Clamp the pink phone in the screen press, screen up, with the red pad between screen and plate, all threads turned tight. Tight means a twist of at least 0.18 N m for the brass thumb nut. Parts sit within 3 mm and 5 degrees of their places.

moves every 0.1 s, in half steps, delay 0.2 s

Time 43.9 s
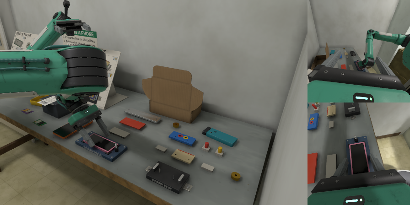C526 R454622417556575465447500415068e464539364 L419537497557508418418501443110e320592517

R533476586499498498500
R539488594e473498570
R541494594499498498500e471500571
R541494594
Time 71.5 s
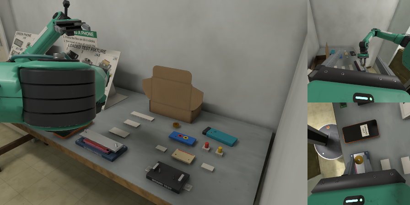C526 R437610428465591523555500584027e468535325 L419537496557508418418501443110e320592518

hold
hold
R498498500
hold
hold
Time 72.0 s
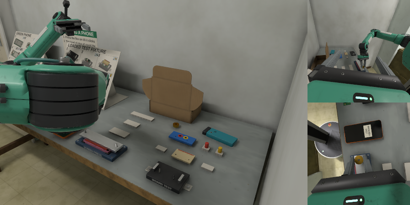C526 R436613428464591521551500586027e468537327 L419537496557508418418501443110e320592518

R502500499
R502502499
hold
hold
hold
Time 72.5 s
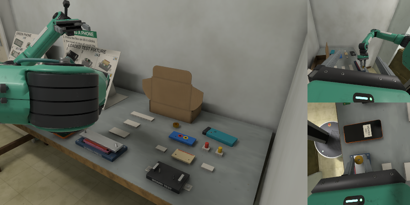C526 R436613428464591521551500586027e468537327 L419537496557508418418501443110e320592518

R496500501
R493504502
R496512501
R498516500
R499518498
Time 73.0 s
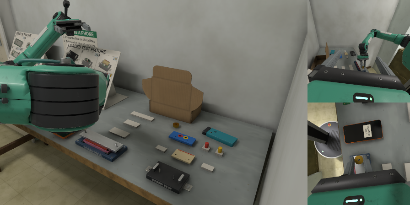C526 R436614428464591521551500586027e468537328 L419537496557508418418501443110e320592518

R499516498
R498510500
hold
hold
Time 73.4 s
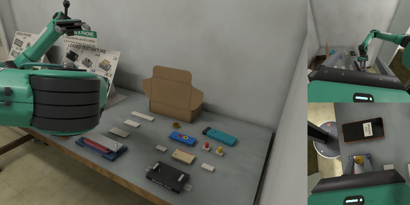C526 R436617428464591521551500586027e468539328 L419537496557508418418501443110e320592518

hold
R496504499500500500511
hold
hold
hold
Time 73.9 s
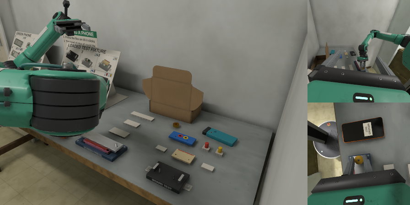C526 R436617428464591522551500586031e468540329 L419537496557508418418501443110e320592517

R499498498499500498500
R500498498496500491500
R500500498492500484500
R500500498487500478500e503470540
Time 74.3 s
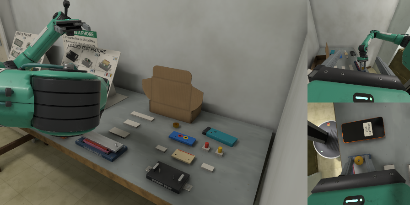C526 R435618429464591521551500586038e468540329 L419537496557508418418501443110e320592518

R500500498485500476500
R500500498484500472500
R500500498484500472500
R502498499484500473500
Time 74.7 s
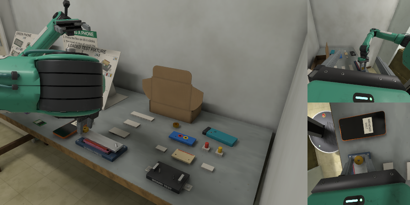C526 R436618428477596513551500586038e468534335 L419537496557508418418501443110e320591517

R500498498487500478500
R500498498492500484500e493480539
R499498498496500491500
R499498498497500495500
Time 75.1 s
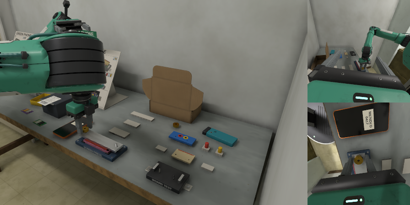C526 R436619428496600502551500586038e467529345 L419537497557508418418501443110e320591517

hold
hold
hold
R500498498
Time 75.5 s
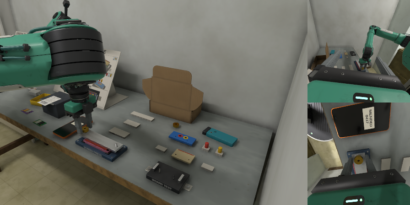C526 R436619428500600500551500586038e467526349 L419537496557508418418501443110e320592518

R500498498500500500462
hold
hold
hold
R500498500502506500500
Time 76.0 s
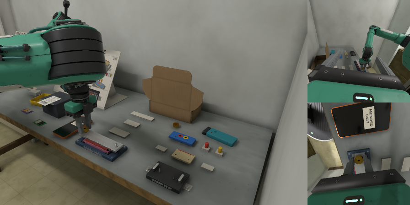C526 R436619428500600500551500586027e467526349 L419537496557508418418501443110e320592518

R500498500502542500500
R500498500500582500500
R500498500500604498500e499502504
R500498498500610498500
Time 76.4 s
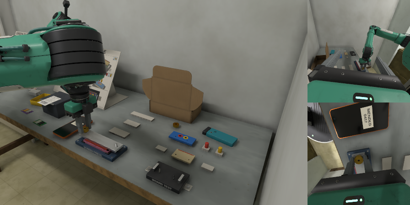C526 R436619428500600500560500580027e467527348 L419537496557508418418501443110e320592518

R500498498500608498500
R499498498500608498500e502502499
R499498498500608498500
R499498498500608498500
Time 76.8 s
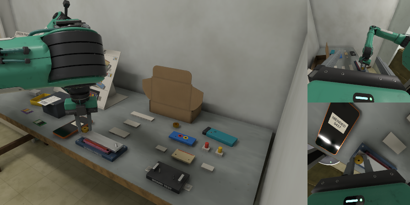C526 R436619428500600500599501516027e467528348 L419537497557508418418501443110e320592518

R499498498500608498500e500502500
R497498497500608498500
R497498497500608498500
R497498497500608500500e499502504
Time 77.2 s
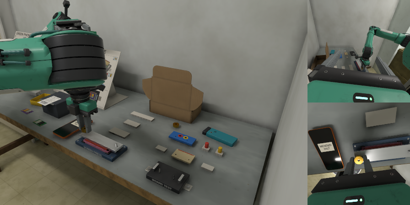C526 R437619428499600500581501442027e467528347 L419537496557508418418501443110e320592517

R495498497500608500500
R495498497500608500500
R495498497500608500500e499506504
R495498497500608500500
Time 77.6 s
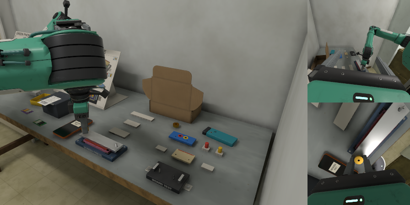C526 R437619428500600500517500401027e467528347 L419537496557508418418501443110e320592518

R494498499500608500500
R494500499500602500500e501506502
R494498499502564500500
R494498499502524500500
